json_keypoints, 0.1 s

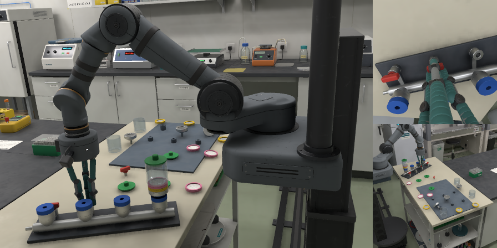R 542 177 60, 1 0 -100, -58 -81 -1, 19. Base. Camera -25 944 564, 30 -90 -31, -95 -30 -6
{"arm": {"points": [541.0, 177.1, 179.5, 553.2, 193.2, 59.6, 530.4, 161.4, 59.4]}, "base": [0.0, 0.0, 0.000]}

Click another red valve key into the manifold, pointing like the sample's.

{"arm": {"points": [542.0, 176.4, 181.5, 551.5, 189.1, 61.6, 533.8, 164.4, 61.4]}}
